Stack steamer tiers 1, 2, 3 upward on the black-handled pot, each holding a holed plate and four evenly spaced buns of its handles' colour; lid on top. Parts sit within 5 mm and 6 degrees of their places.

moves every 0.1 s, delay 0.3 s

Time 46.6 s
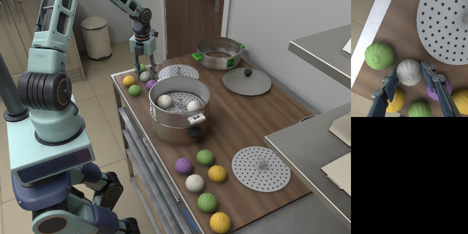C542 R465688530500600500594500467053e423559478

R499458500e492486484
R500469500e496490489
R501484500e499495495
R500496500e500499499
Re500501501
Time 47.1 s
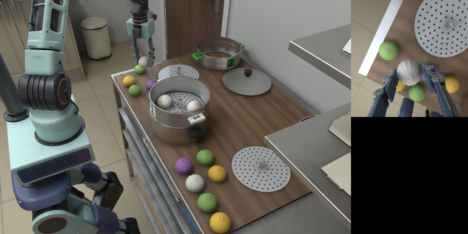C542 R465666530500600500594500467052e419551469

R500500500
R501498499
R504488494
R508477487
R516473475
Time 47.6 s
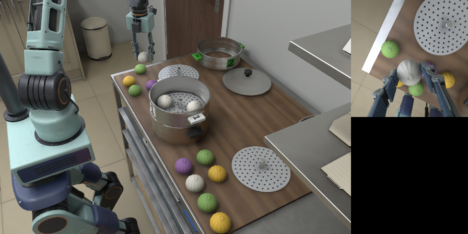C542 R466664530500600500594500467052e419551469

R522475465
R526478459
R526481458
R527484457
R528486457
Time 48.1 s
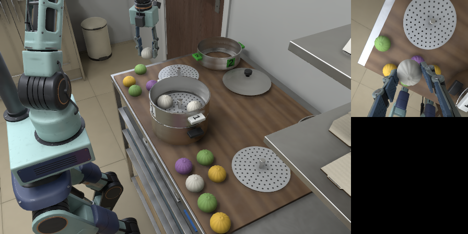C542 R474652517500600500594500467052e421543456

R529488456e505494483
R529491456e505496486
R529494456e507497488
R529497456
R530502457
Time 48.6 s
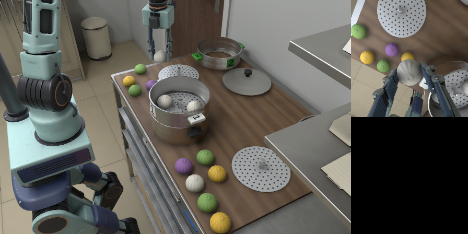C542 R489644493500600501594500467052e424538444

R529510459
R523524469
R517536479
R509543490
R502542497500500500500
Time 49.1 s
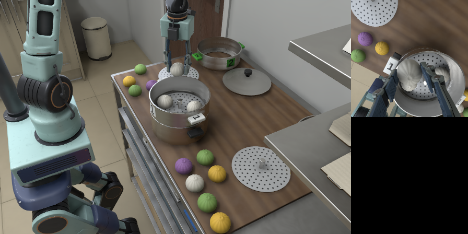C542 R504646471500600501594501467052e431539442

R499533500e511510516
R499522501
R500509501
R500502500
hold
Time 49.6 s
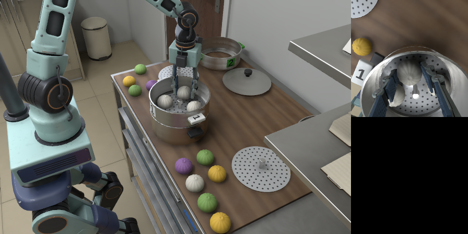C542 R507666466499600500594501467052e439544450

hold
R500500500
R500500500500500500516
hold
hold
hold
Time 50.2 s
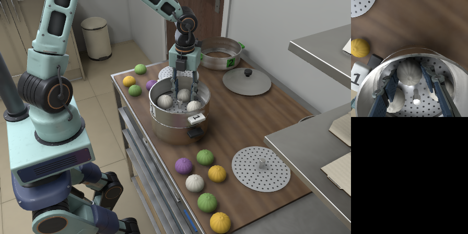C542 R507667467500600500594500467052e439544450

R500498500
R500486499
R500473495
R501464482
R502464469
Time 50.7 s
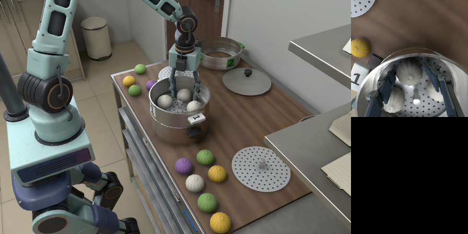C542 R507665467499600500594501467068e438544449

R503471459
R503479453
R503487450
R503492448499500500503
R503497448499500500503
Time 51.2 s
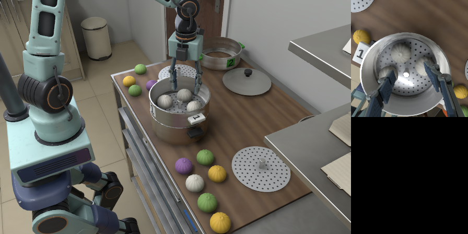C542 R508649452500600501594500467068e432537435

R503501447
R504507447e509502496
R505511448e514504500
R505516450e519506501
R504521451
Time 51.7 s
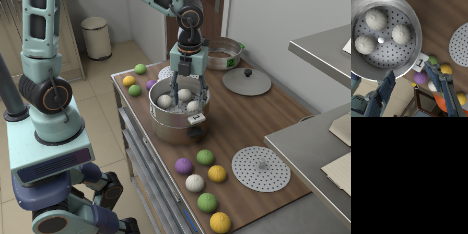C542 R510647424500600501594500467071e433536428

R504526455
R504531459
R504537463
R504540470
R503536480
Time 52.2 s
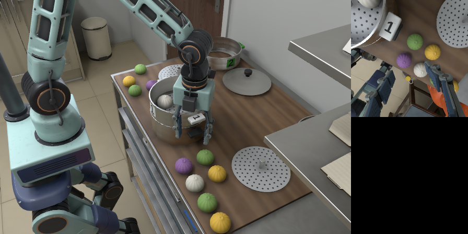C542 R512658397500600501594501467071e447541427

R502529489
R501516496
hold
hold
hold
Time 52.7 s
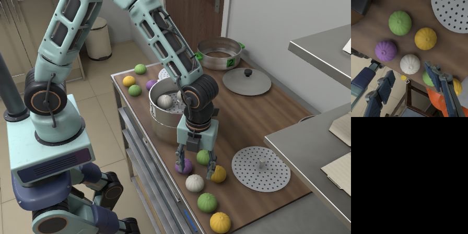C542 R513676386499600501594501467071e461548424

R500506500
R499513500
R499520500e513509501
R500523500e515511501
R500521500
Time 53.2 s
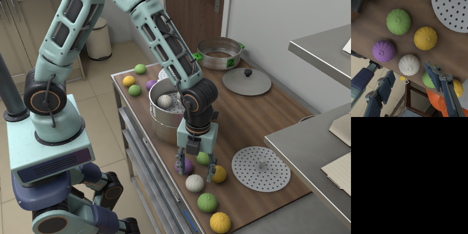C542 R513679385500600500594500467071e462549424

R500515499
R500507500
hold
hold
R500500500500500500482
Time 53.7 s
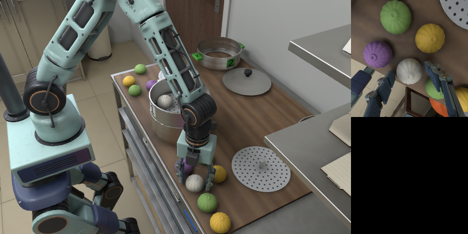C542 R513688385500600500594500467071e468553423

hold
hold
hold
R500498500
R500486500
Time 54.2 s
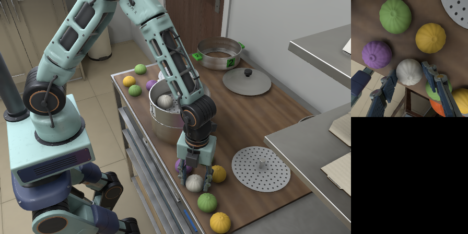C542 R513689385500600500594500467055e468553423

R500472500
R500459500
R500453500
R500457500e475485503
R500469500e483491503
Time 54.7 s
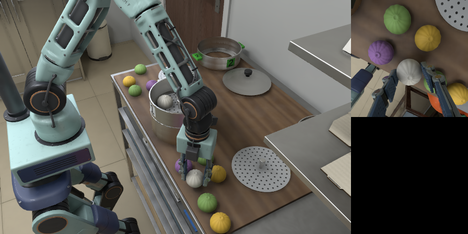C542 R513678385500600500594500467053e461548424

R500484501
R500495500
hold
hold
R499489506
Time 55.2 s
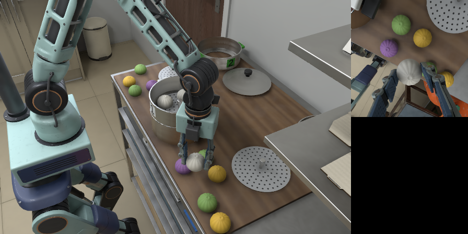C542 R513663386500600500594500467053e453543425

R497477513
R494471525
R491472535
R489474542
R488479544
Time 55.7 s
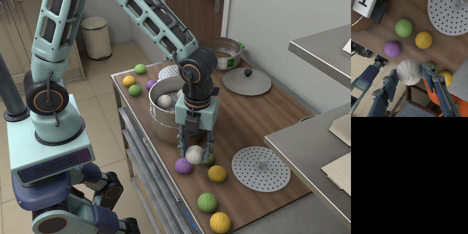C542 R512656391500600500594500467053e445540425

R488482546
R488484546
R487488548
R486493548
R486502547
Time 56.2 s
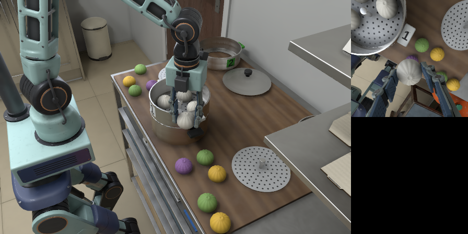C542 R506644415500600500594500467053e428534422

R487512543
R490527532
R494539519
R497544508e518507527
R499541502
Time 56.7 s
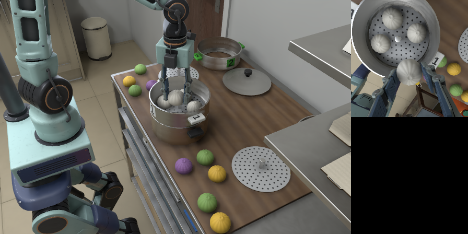C542 R499648438500600499595500467053e425534424

R500531499
R500520499
R501509500
R500502500
hold
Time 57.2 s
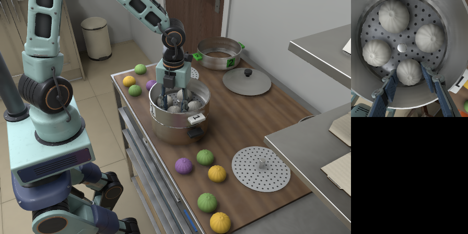C542 R498667440500600500594500467053e434537435

hold
R500500500500500500515
hold
hold
hold
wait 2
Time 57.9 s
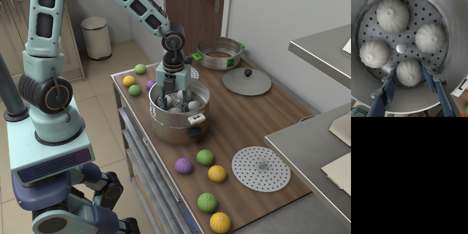C542 R498667440500600500594500467066e434538435

R500492500
R500479502
R502469510
R507465524501500500500
R510470538502500500500
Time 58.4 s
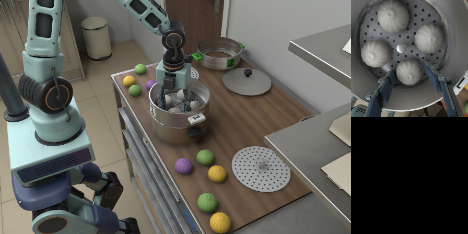C542 R498663441500600500594500467068e431536433

R511478546503500499500
R510485550503499499500
R511489552504499499500
R511493554505500499500
R511496553506500498500
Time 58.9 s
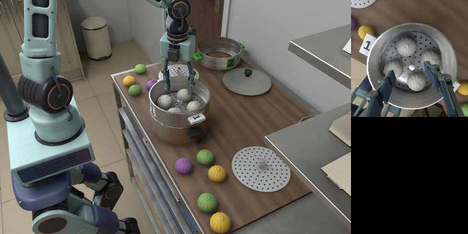C542 R503649460501600504595500468068e429536434

R511497553506499498500e506509523
R510498552506499498500
R510500553506500498466
R511501553506500498500
R511502552506500498500
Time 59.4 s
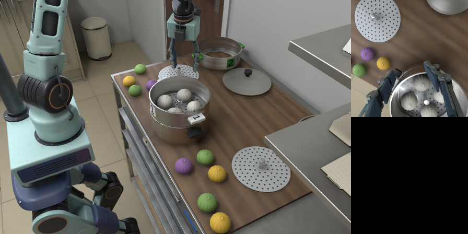C542 R509646489503599512595501469068e434541447

R511502553506500498500
R511503553506500498500
R511504553507499497500
R510506552507499497500e509520523
R511506553506500498500
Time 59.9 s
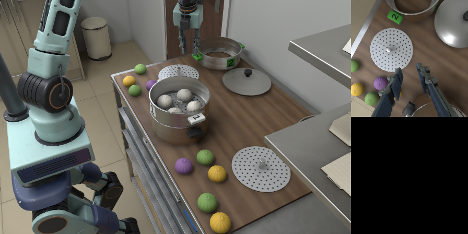C542 R515647518506597522595501468034e440550459

R511507554506500498500
R511508552506500498500
R511509550506500498500
R511511551506500497500
R511515550505500497500
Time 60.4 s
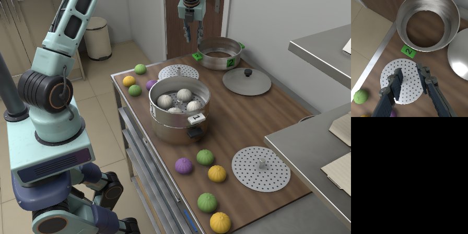C542 R520651547509594532595501469034e447563472

R512519548505500498500
R511523539504500499500
R508525525503500499500
R504518512
R502508504502500499500
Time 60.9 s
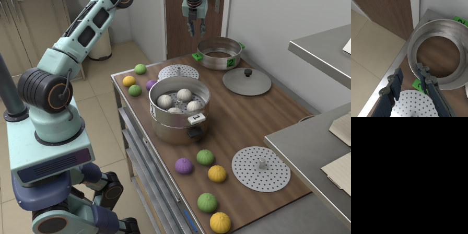C542 R526660573511592538595501470034e457587484

hold
hold
R501508500
R502519501
R502530502
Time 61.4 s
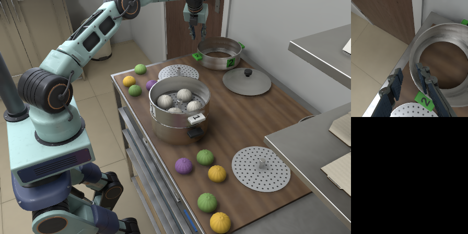C542 R527665576512591541595501470034e458591485

R501535502
R501529502
R501521501
R500510501
hold
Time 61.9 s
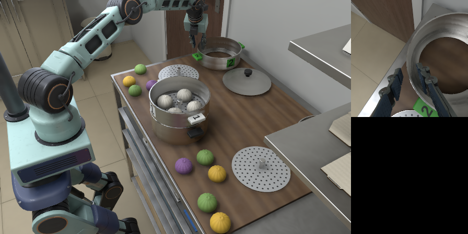C542 R527679577512591540595501470034e460598486

hold
R500500500500500500466
hold
hold
hold
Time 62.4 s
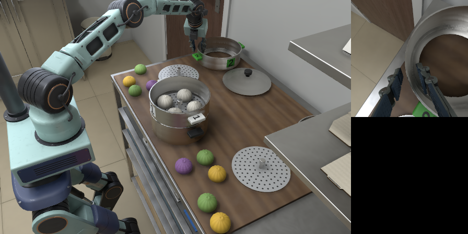C542 R527682577512591541595501470033e460600487

hold
hold
R501497500
R501485500500504499500
R501470500500508499500
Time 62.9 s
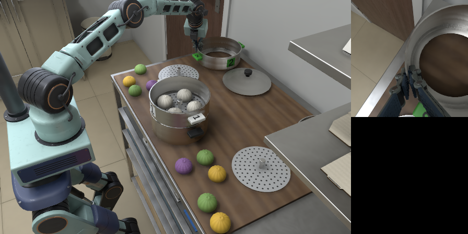C542 R527682577512591541595501470004e460600486

R500456500499511499500
R500450499499514499500e482480503
R499449493500516499500
R498452486500516499500
R497459473500517499500
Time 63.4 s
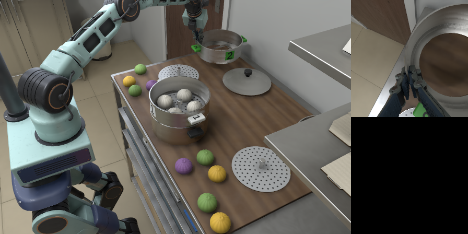C542 R528665577518591538589501454003e455592487

R495466463499518499500
R493473457499518499500
R493477455499518500500
R493482454499518500500
R493484455498517500500
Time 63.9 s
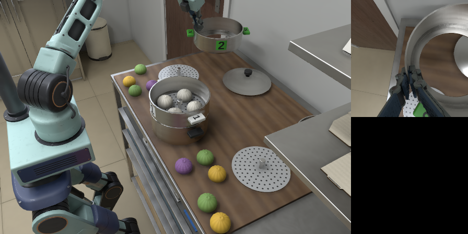C542 R525645562530590531569501428003e440570482

R492485455498517500500e471481489
R492485454498518500500
R492487454498518500500
R492488454498518499500
R492489453498518500500
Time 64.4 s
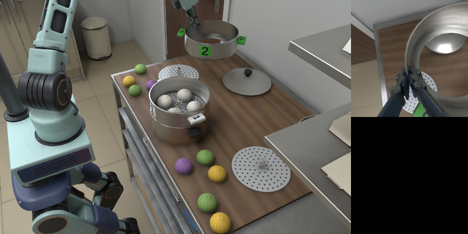C542 R521636537538591519541502409003e424556474

R491490452498518500500
R491492450498518500500
R491493449498518500500e480491488
R491495448498517500500e481493489
R490498449498517500500e483494490
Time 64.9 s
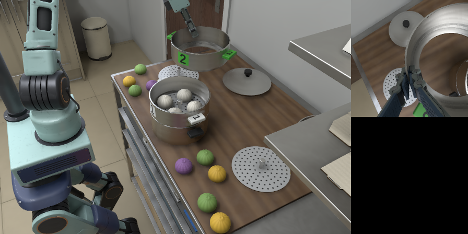C542 R516631511542591505508502400003e413548465

R490504449498516500500e484495491
R490510452498515500500
R493516464498511500500
R496518478498507500500
R499512491498504500500
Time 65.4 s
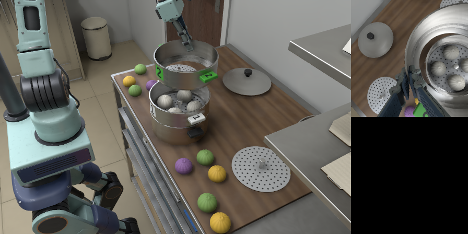C542 R511632483541591492477502403003e404544458

hold
hold
hold
R499508500
R499516500
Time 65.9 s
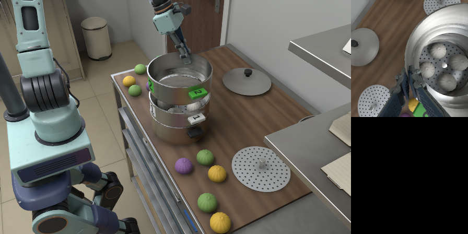C542 R510637478540591488470501405003e403544460

R500517500
R499514499
R499510499
R499508500
R500505500
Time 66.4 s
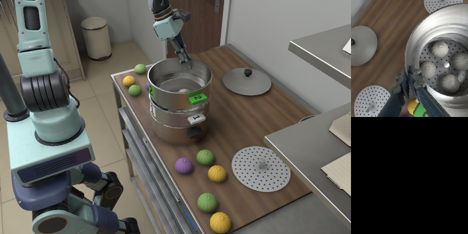C542 R510644478540591488470501405003e404546462

hold
hold
R499500500500501500520
hold
hold
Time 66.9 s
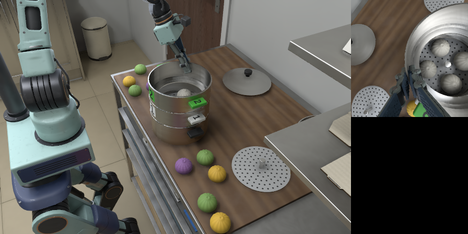C542 R510646477540591488470501405003e405546463

hold
R500498500
R500485499
R500470500500499501500
R498460505500497502500
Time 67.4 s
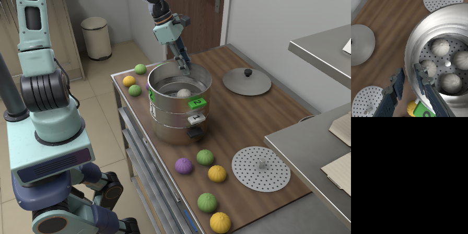C542 R510646478540591488469501405026e405546463

R495461513499494503500
R493475529499491505500
R493494543499488507500
R495510550499486508500e516511522
R494521551499484509516
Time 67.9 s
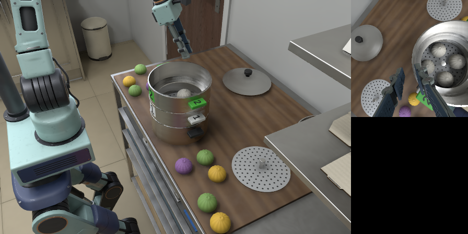C542 R508629484537593491478500403026e404542456

R494529548499484509500
R495533546500483509500
R496536543500483509500
R496538541500483509500
R497541540500483509500
